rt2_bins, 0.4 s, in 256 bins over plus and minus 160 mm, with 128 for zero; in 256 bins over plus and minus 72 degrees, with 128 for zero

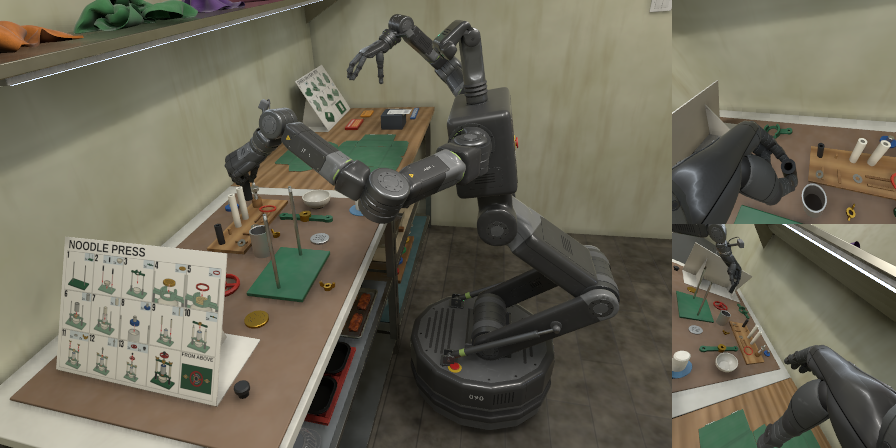R 438 -237 385, 22 19 -96, 71 64 29, 96, tips 15 -12 123, 21 106 124, 4 106 125, -13 107 122, -28 104 102. L 625 406 271, 24 -40 -88, -86 -52 -1, 8, tips 15 -31 124, 15 -61 125, 7 -45 62, -10 -42 56, -22 -42 51. Base. Camera 6 1407 736, 31 -82 -48, -95 -30 -10

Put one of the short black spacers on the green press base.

0 128 128 128 128 128 128 0 128 128 128 128 128 128 128 128 128 128 128 128 128 128 128 84 179 153 128 129 103 255 128 128 128 128 128 128 128 128 128 128 128 128 128 128 128 128 128 128
